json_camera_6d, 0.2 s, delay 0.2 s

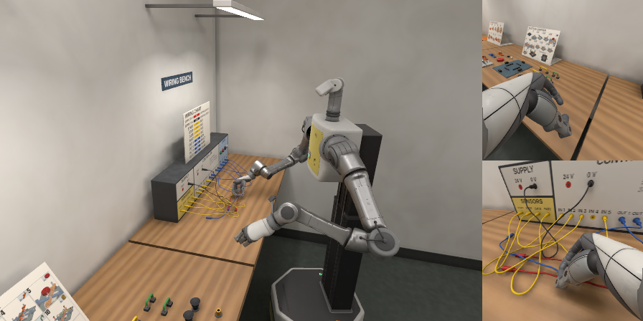R -22 224 1892, -14 96 -25, -98 -9 18, 0, tips 18 44 123, 19 56 124, 7 48 68, -11 46 61. L 10 316 1226, -37 56 74, 81 -20 56, 12, tips 17 -31 122, 18 -71 123, 7 -46 80, -11 -43 71. Base. Camera 932, 2 -93 -37
{"right": {"position": [-0.022, 0.224, 1.892], "rotation": [-0.145, -0.271, -0.952, -0.980, -0.094, 0.176], "gripper": 0.000, "thumb": [0.018, 0.044, 0.123], "index": [0.019, 0.056, 0.124], "middle": [0.007, 0.048, 0.068], "ring": [-0.011, 0.046, 0.061]}, "left": {"position": [0.010, 0.316, 1.226], "rotation": [-0.460, -0.806, 0.372, 0.806, -0.203, 0.556], "gripper": 0.012, "thumb": [0.017, -0.031, 0.122], "index": [0.018, -0.071, 0.123], "middle": [0.007, -0.046, 0.080], "ring": [-0.011, -0.043, 0.071]}, "base": [0.000, 0.000, 0.000]}

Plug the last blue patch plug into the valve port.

{"right": {"position": [0.005, 0.202, 1.937], "rotation": [-0.128, -0.269, -0.955, -0.984, -0.086, 0.157], "gripper": 0.000, "thumb": [0.019, 0.050, 0.121], "index": [0.021, 0.050, 0.121], "middle": [0.007, 0.048, 0.068], "ring": [-0.011, 0.046, 0.061]}, "left": {"position": [0.010, 0.316, 1.226], "rotation": [-0.461, -0.806, 0.372, 0.806, -0.203, 0.556], "gripper": 0.011, "thumb": [0.017, -0.031, 0.122], "index": [0.018, -0.071, 0.123], "middle": [0.007, -0.047, 0.080], "ring": [-0.011, -0.043, 0.070]}, "base": [0.000, 0.000, 0.000]}
